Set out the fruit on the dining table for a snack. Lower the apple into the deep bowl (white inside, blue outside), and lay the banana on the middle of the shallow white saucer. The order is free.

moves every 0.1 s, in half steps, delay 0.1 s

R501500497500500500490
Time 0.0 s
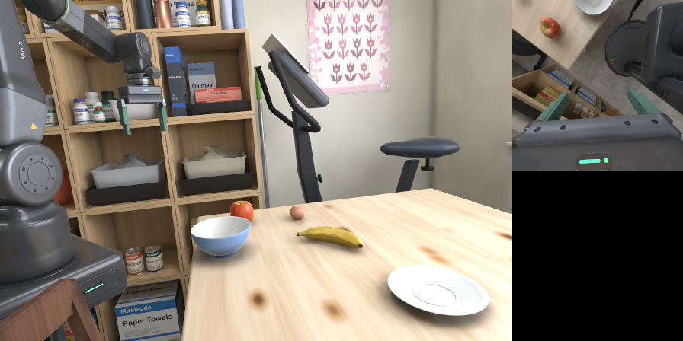C510 R419508474500600500441500420110e387412396

R513510500
R533524503
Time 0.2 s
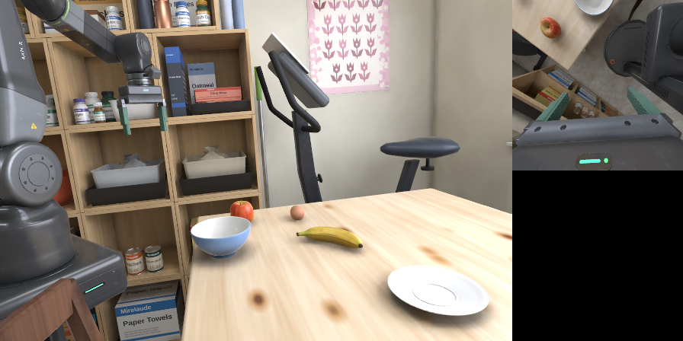C510 R419508474500600500441500419110e387412396

R558542506
R576558510
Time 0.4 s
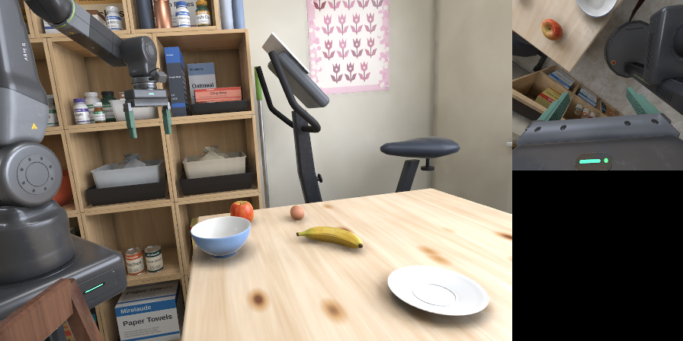C510 R424512475500600500441500419100e388412399

R583564512
R585564511
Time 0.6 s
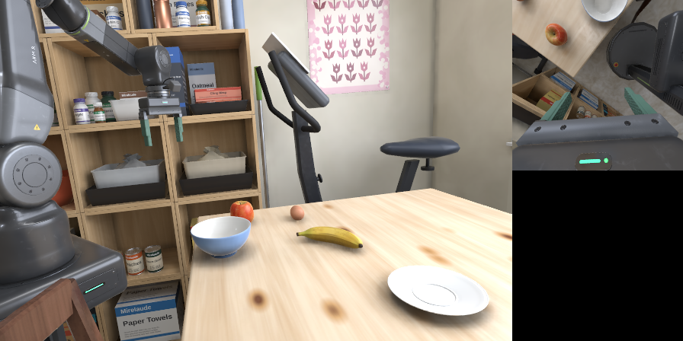C510 R433519476500600500441499420100e391413406

R587566510
R587566510
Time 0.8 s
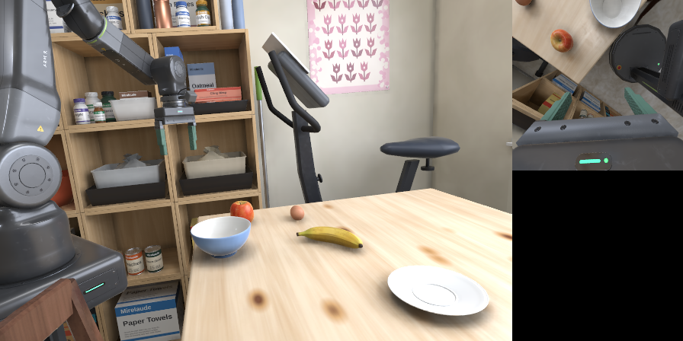C510 R442526478499600500441499420100e396415414

R585566511
R585566511
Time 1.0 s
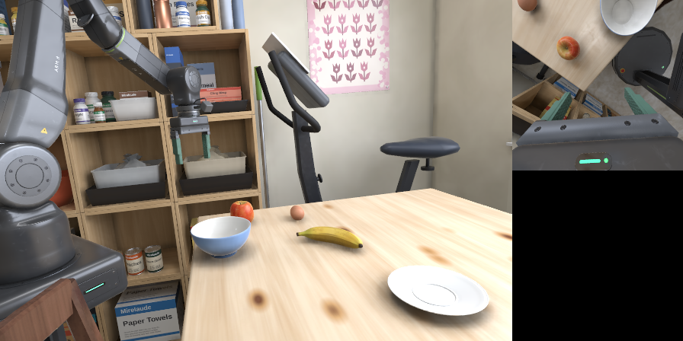C510 R452534479499600500441499420100e403418421

R583568512
R581570513
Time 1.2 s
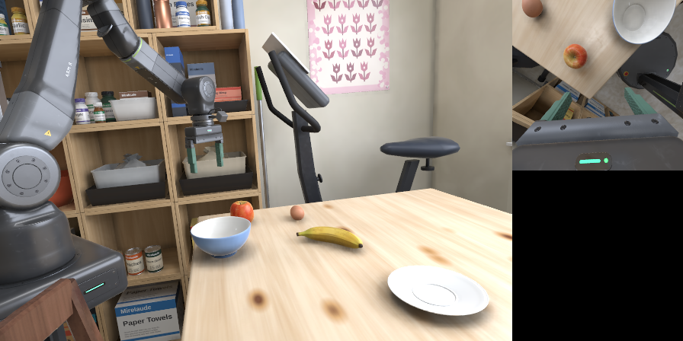C510 R461542481499600500441499420100e410422428

R579572511
R574576509
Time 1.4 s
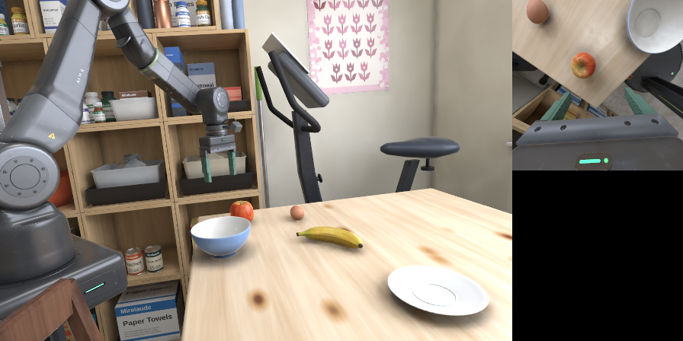C510 R470550482499600500441499420100e417427435

R555570505
R531554503
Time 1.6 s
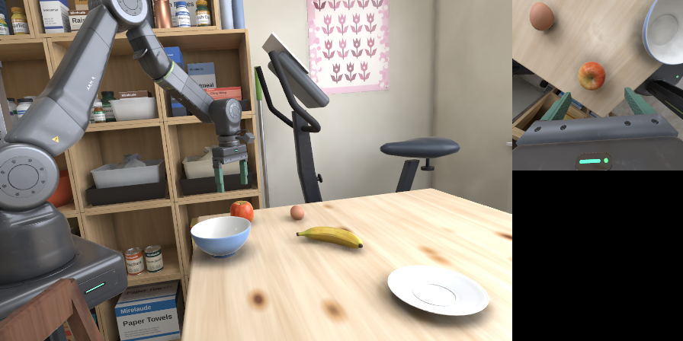C510 R478558483499600499441499420100e425434440

R513532501
hold
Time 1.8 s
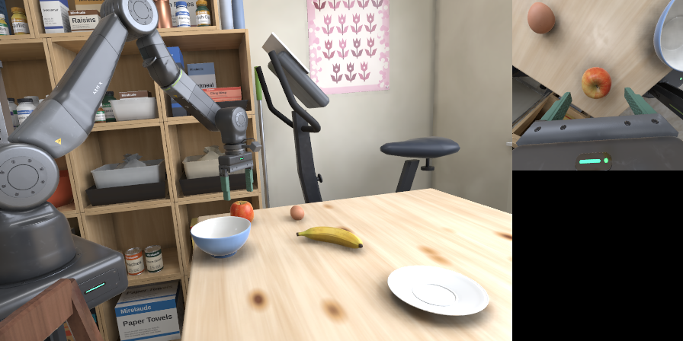C510 R481564484500600500441499420100e429438444

hold
hold
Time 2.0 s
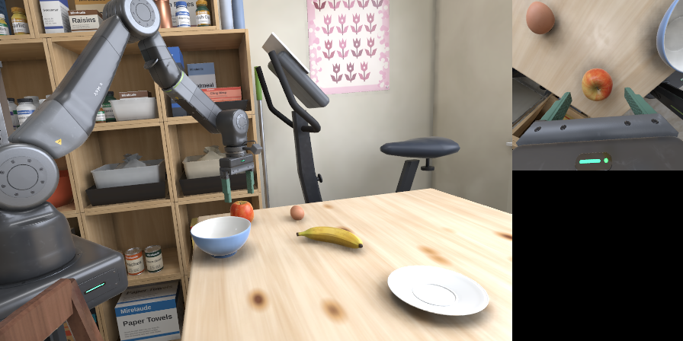C510 R481564484500600500441500420100e430439444

hold
hold
R499498498
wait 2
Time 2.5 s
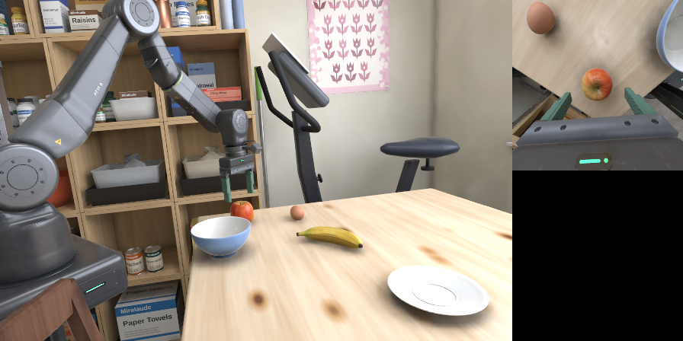C510 R481564484500600500441500419100e430439444

R501518497
R503540497
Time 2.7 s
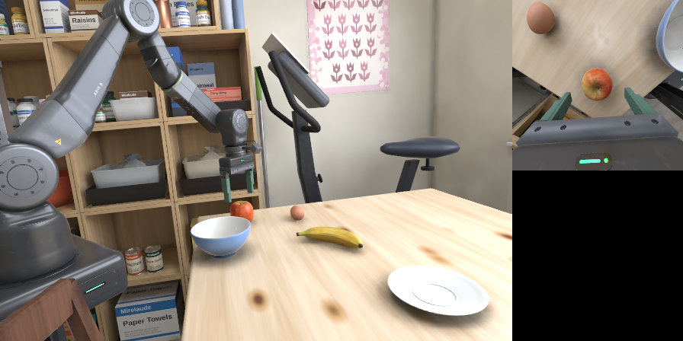C510 R481565484500600500441500419100e430439444

R503556497
R501558497
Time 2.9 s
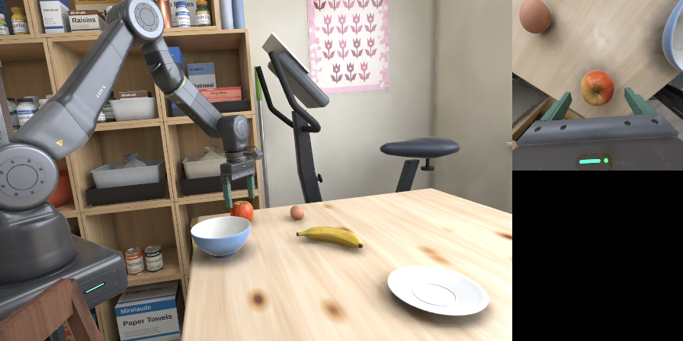C510 R481570483500600500441500420100e432441446

R499546496
R499528496
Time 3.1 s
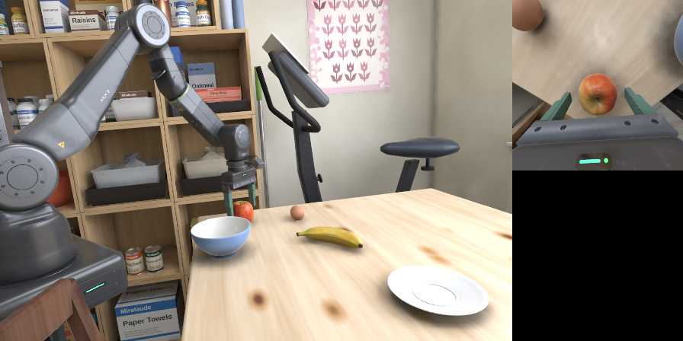C510 R482577483500600500441500420100e434445449

R499512498
hold
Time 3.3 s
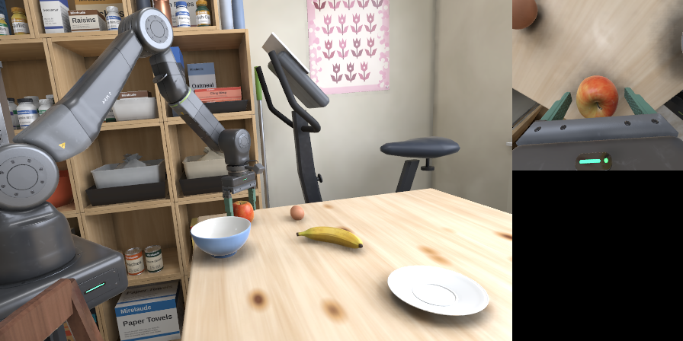C510 R482579483500600500441500420100e435447450

hold
R499500498500500500467
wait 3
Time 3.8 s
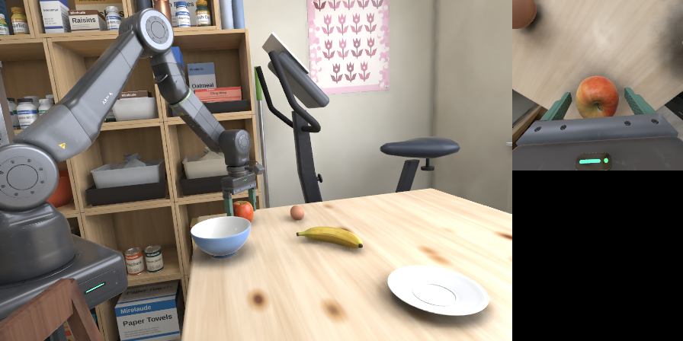C510 R482580483500600500441500420100e435447451

hold
hold
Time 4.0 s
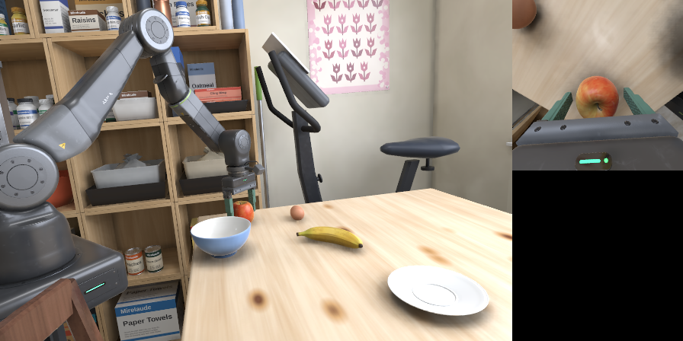C510 R482580483500600500441500420086e435447451

hold
hold
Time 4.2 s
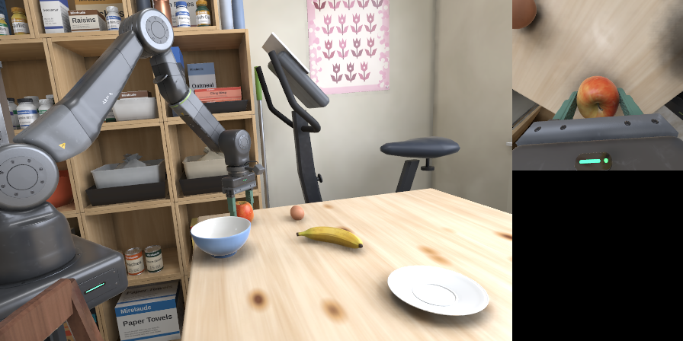C510 R482580483500600500441500420071e435447451

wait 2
R499472498
R499444496
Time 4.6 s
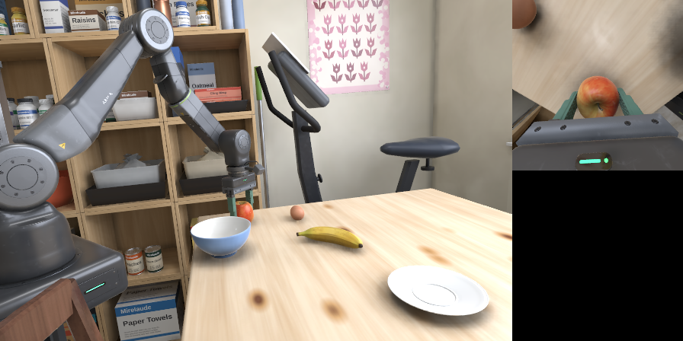C510 R481579483500600500441499420071e435447451

R496418482
R493408464
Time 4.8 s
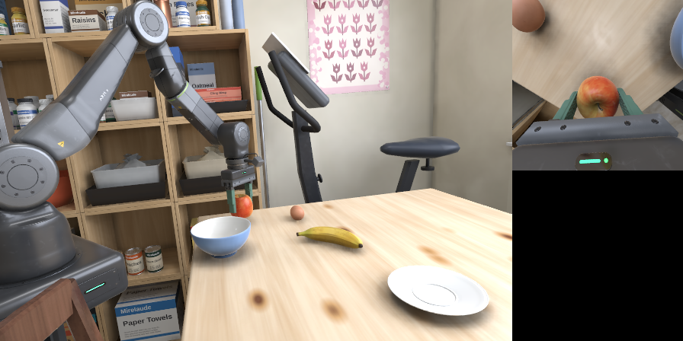C510 R481572483500600500441500419071e433444448

R490416438
R487436418
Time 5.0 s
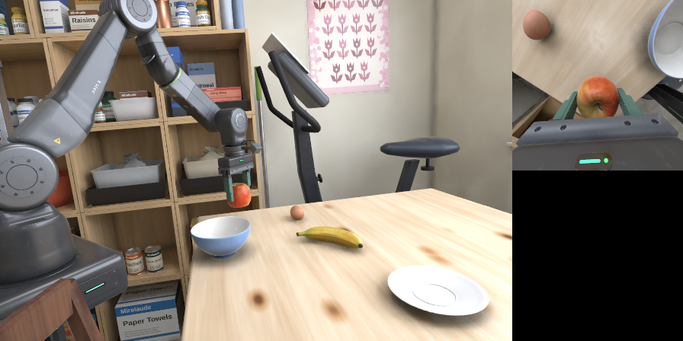C510 R480561478500600500441500419071e430437442

R484456404
R481472396
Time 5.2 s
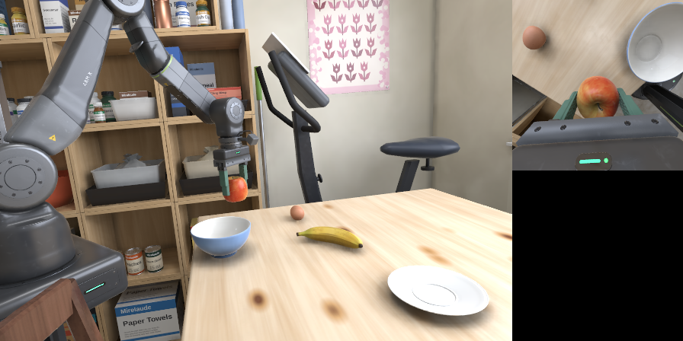C510 R479555468500600500441500419071e426431434

R479484392
R481494392
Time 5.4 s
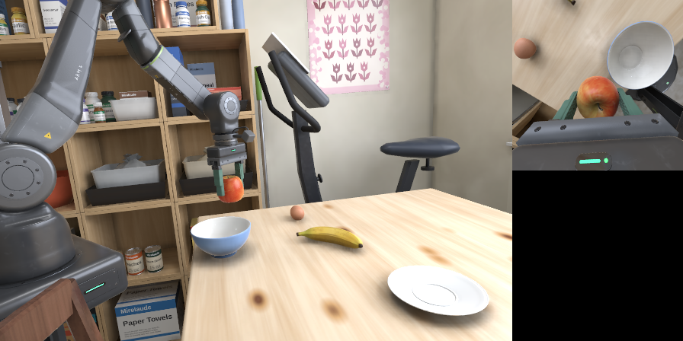C510 R477553456500600500441500419071e424426427

R482504394
R483514402
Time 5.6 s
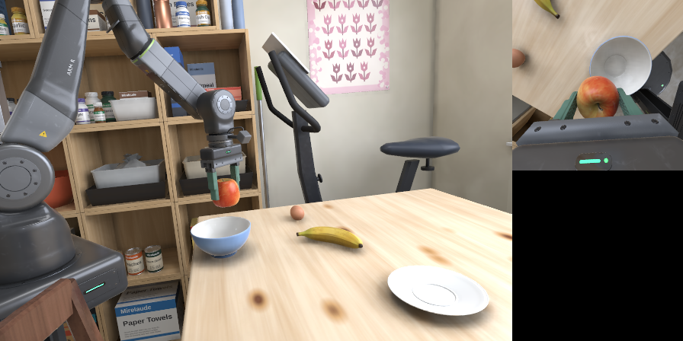C510 R475553444500600500441500419071e422423420

R487526430
R492530460
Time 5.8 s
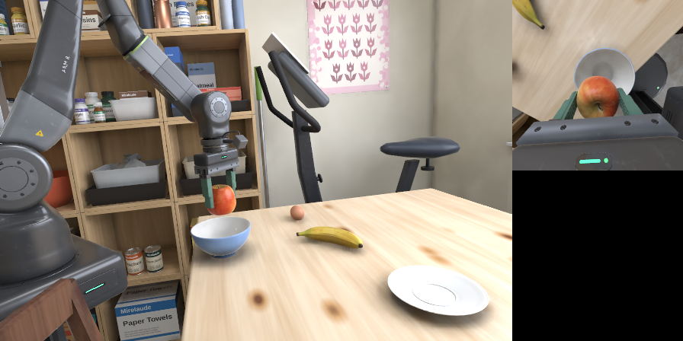C510 R473555434500600500441500420071e421421416

R496520484
hold
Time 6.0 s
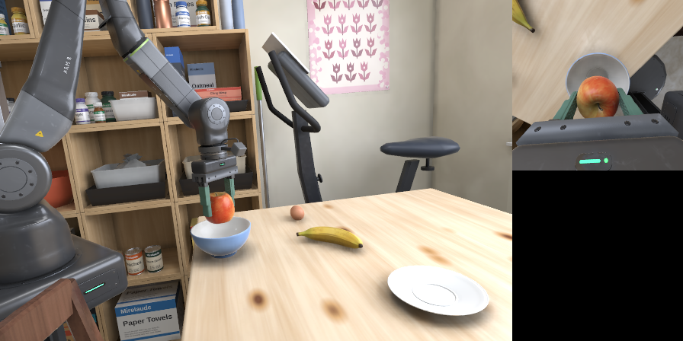C510 R472559431500600500441500419071e424422416

hold
hold
R498522501
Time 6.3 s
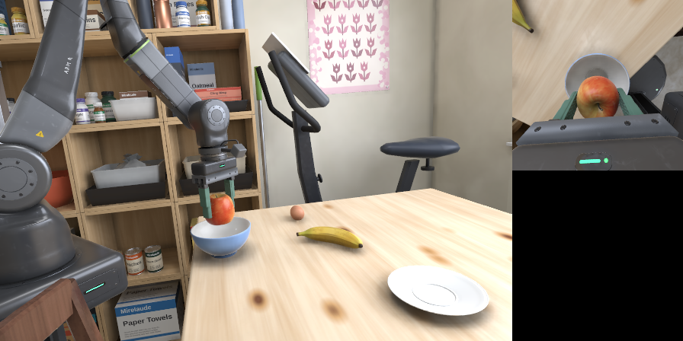C510 R472559431500600500441500419071e424422416

R498550501
R498568501
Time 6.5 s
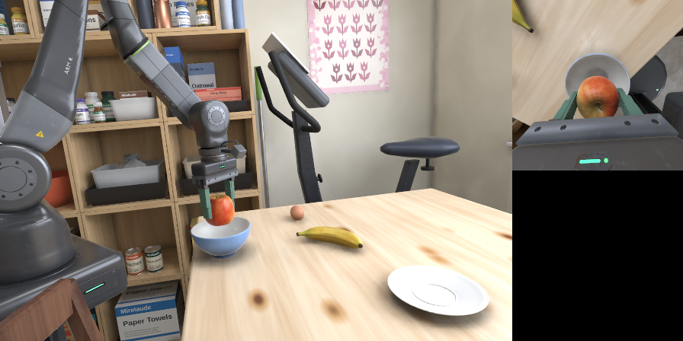C510 R472561431500600500441500419071e426423417

R498572501
R497556499
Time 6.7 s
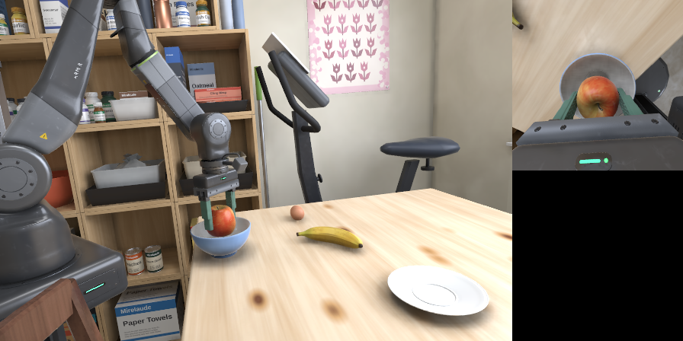C510 R472569431500600500441500419071e431427421

R497536499502500499511
R499516498
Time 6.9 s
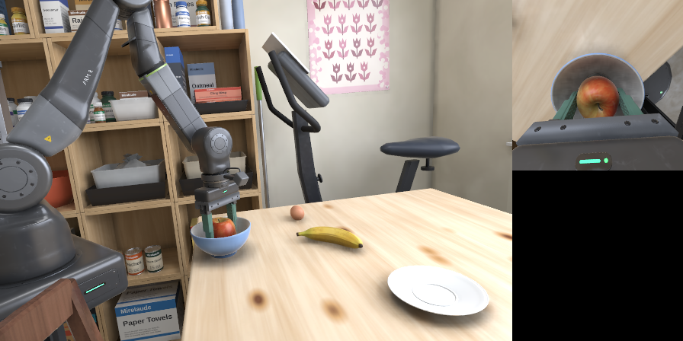C510 R472576431500600500441499420071e436432425

hold
hold
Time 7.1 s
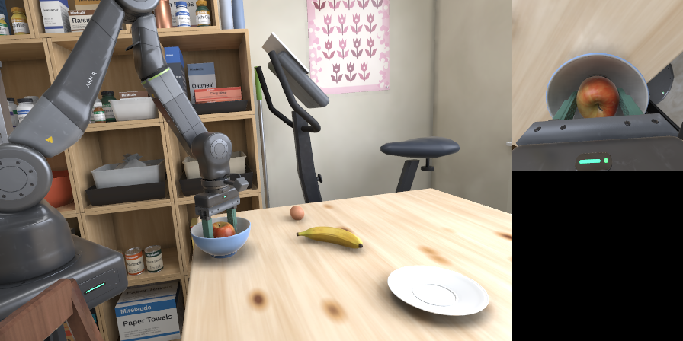C510 R472578431500600500441500420072e438433426

hold
hold
R497474499
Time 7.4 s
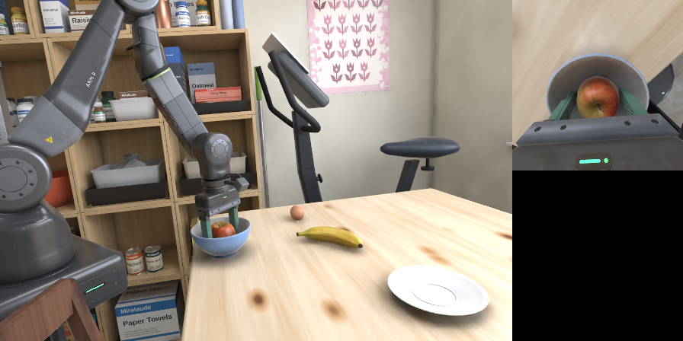C510 R472578431500600500441500420082e438433426

R500446500
R508424499
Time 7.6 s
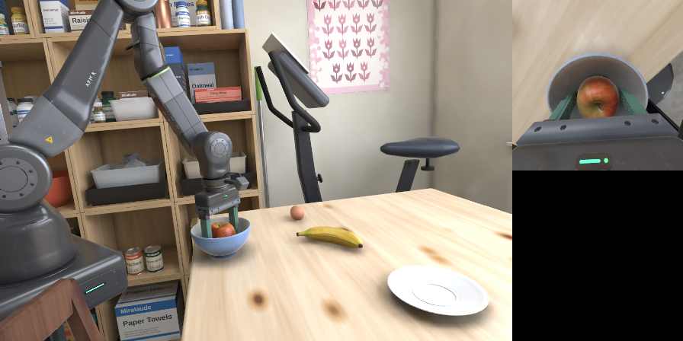C510 R472576431500600500441500420082e436432425

R521416499500500500483
R551434500
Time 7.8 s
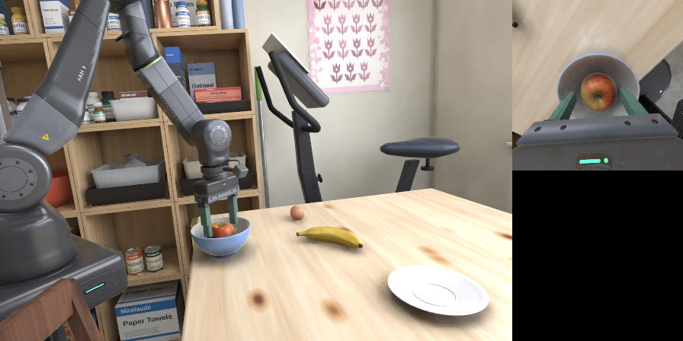C510 R473567432500600500441500420082e431427421

R584462503
R601486503498502501500
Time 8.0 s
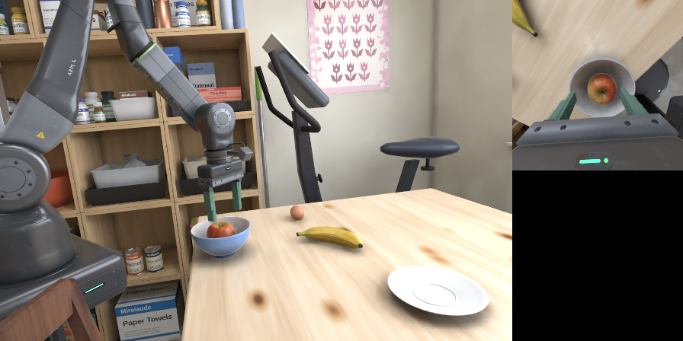C510 R478559432500600501441501419082e428424417

R603498502
R601506503500502500500
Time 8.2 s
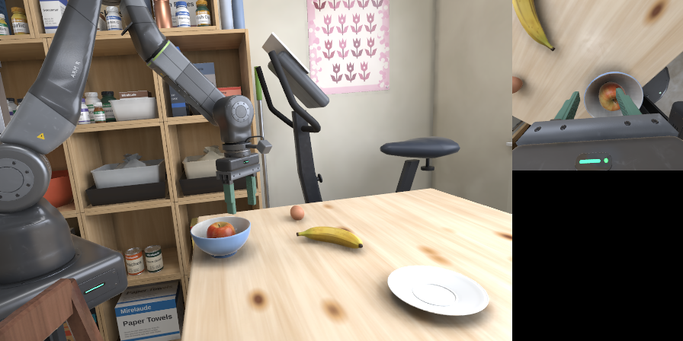C510 R489558432500600500440500420065e433427417

R599508504
R599512504501502497500
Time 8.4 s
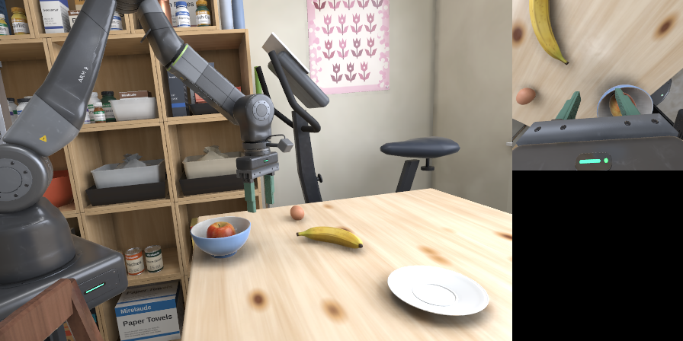C510 R501558433499600500440499420065e440431418

R599516504501502497500
R599518504
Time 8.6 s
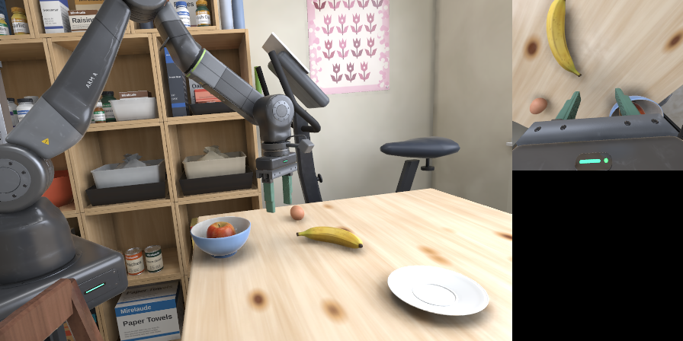C510 R512560433499600500439500421065e447436418

R599522504499502498500
R595528503
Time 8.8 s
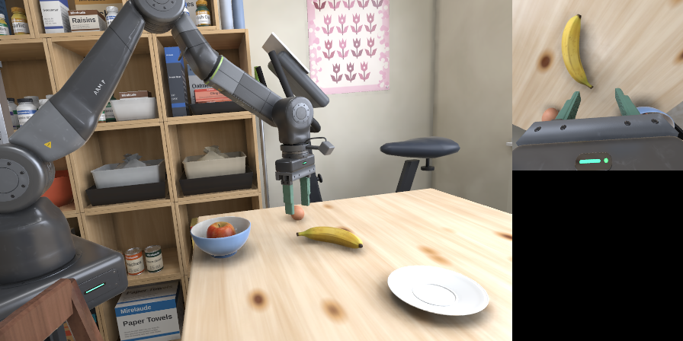C510 R523562434499600500439500421065e455443419

R584534503
R558536502
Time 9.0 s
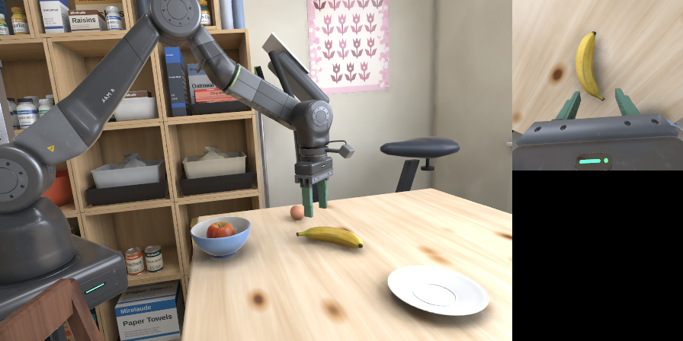C510 R534565434500600500438499422065e462450420

R530532502
R511516500
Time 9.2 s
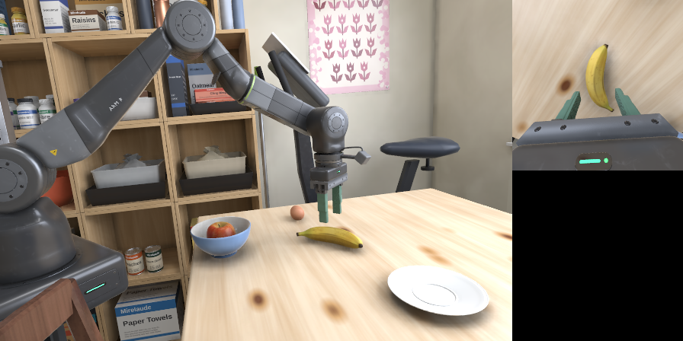C510 R542569434500600500438499422065e467457421

hold
R498498501
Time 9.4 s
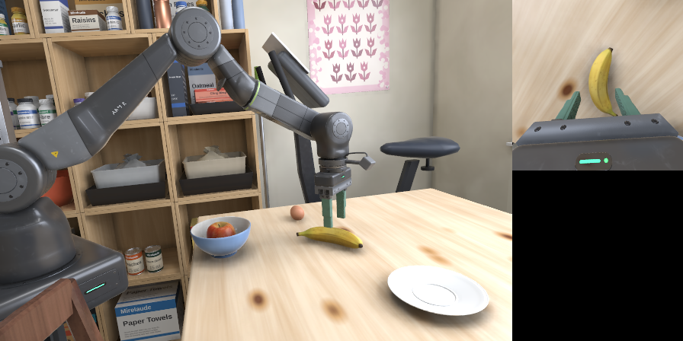C510 R543572434500600500438500421065e469459421

hold
hold
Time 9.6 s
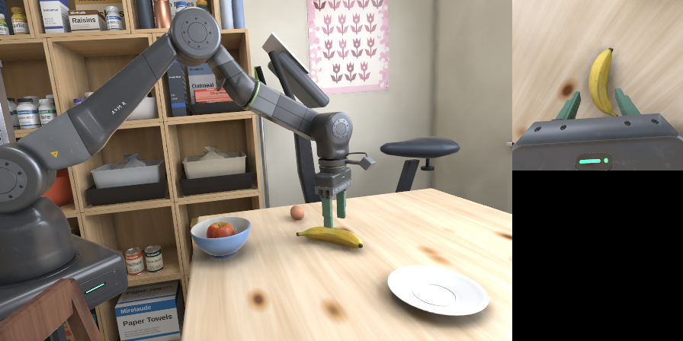C510 R543572434500600500438500422065e469459421

hold
R497496499
R496496500
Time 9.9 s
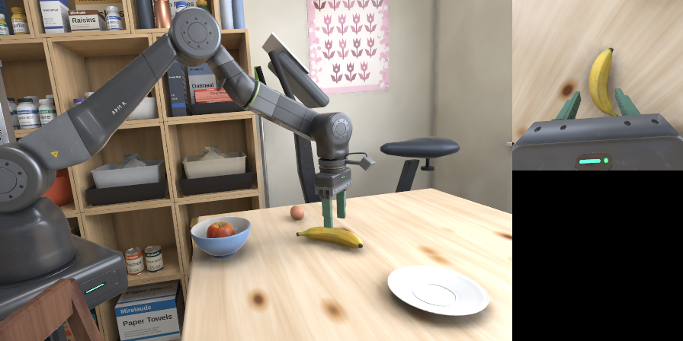C510 R543572434500600500438500422065e469459421

hold
hold
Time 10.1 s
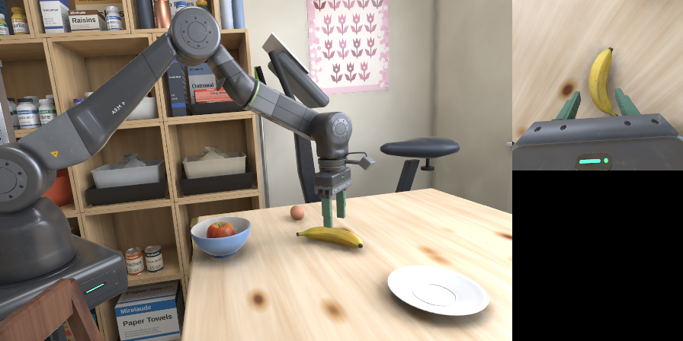C510 R543572434500600500438500422065e469459421

hold
R499514498
R499532496
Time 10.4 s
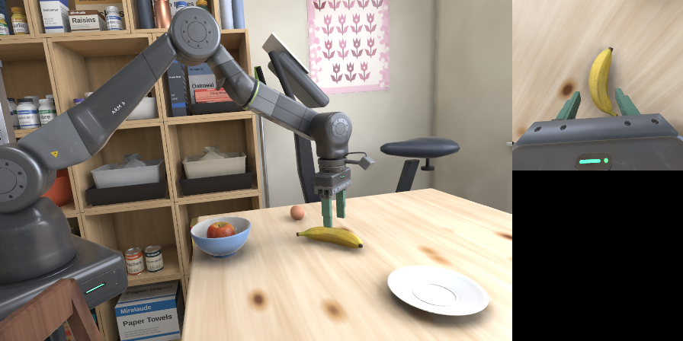C510 R543572434500600500438500422065e468459421

R499540496
R499540498
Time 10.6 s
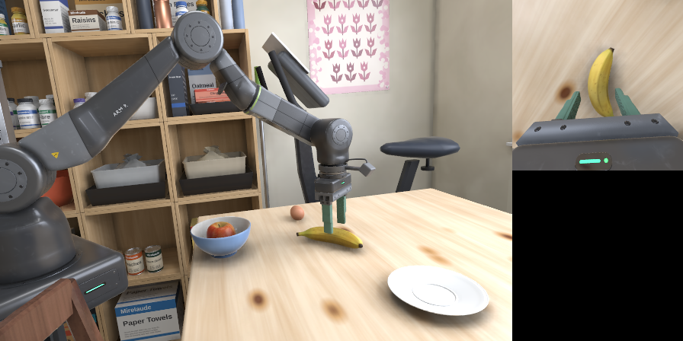C510 R543576434500600500438500422065e470461422

R497532499
R497522499
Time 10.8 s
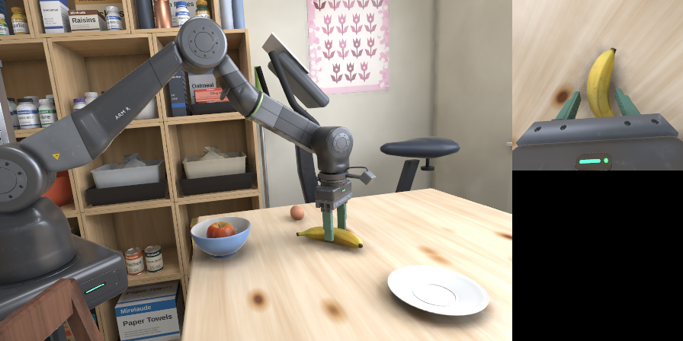C510 R543581434500600500438500422065e471464422

hold
R498500501
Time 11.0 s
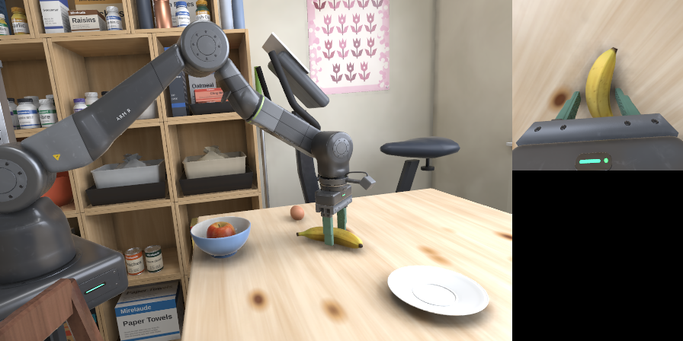C510 R543583434500600500438500422065e472465423

R498498501500502500469
hold
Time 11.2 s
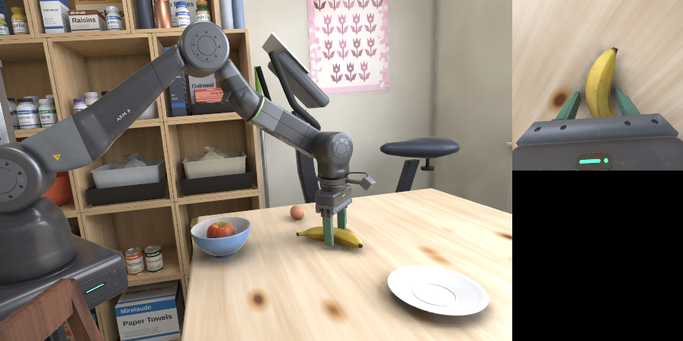C510 R543583434500600500438500422065e472465423

hold
hold
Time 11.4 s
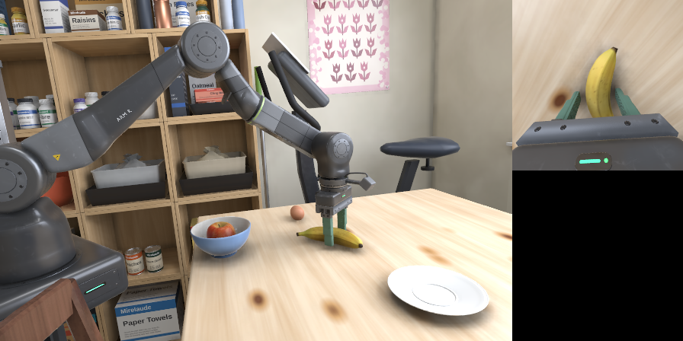C510 R543583434500600500437500422064e472466423

hold
hold
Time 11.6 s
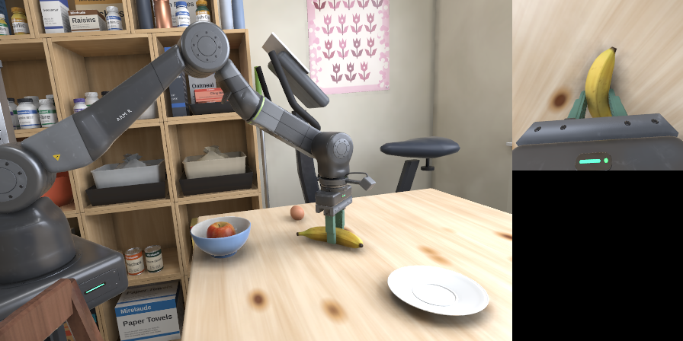C510 R543583434500600500437500422037e472465423

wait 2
R499474498
R502450493
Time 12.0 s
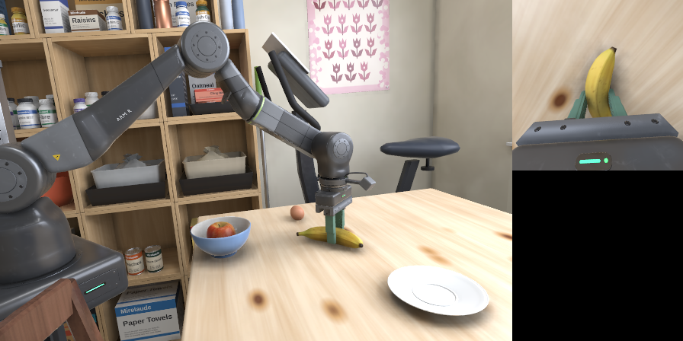C510 R543583434500600500437500422037e472465423

R512436470
R523438442
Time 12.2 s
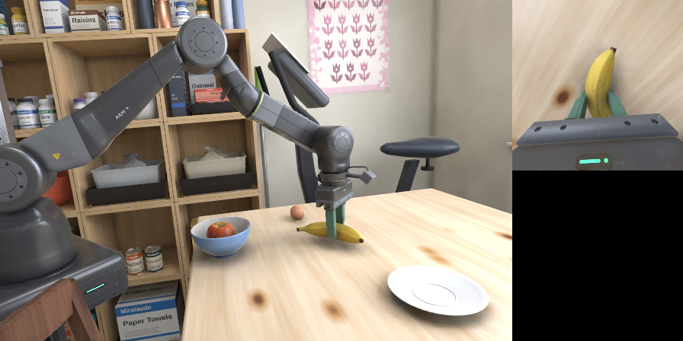C510 R544578433500600500437500422037e471462422

R535452421
R539470411
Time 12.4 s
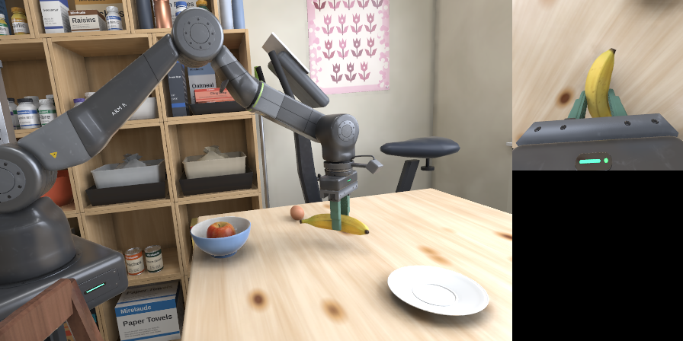C510 R546571427500600500437500422037e471460418

R541484408
R540490406
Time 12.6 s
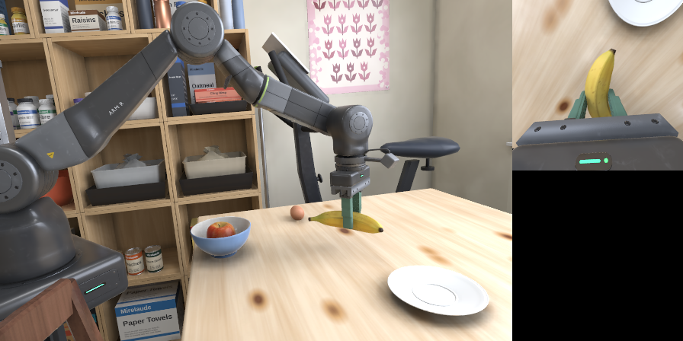C510 R551568417500600500437500422037e473460412

R542494406
R543496407
